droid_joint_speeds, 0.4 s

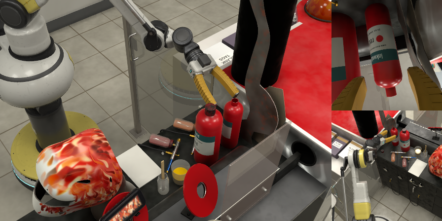R joints 53 54 142 -59 47 68, 373 -733 170, -10 -92 -37, 99 -11 0, 73. Torso joints 10. Camera -337 -1328 1050, 43 55 -71, 78 -63 -2

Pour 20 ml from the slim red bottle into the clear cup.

[0.08, 0.35, 0.06, 0.04, -0.07, -0.05, 0.34, 0.000]
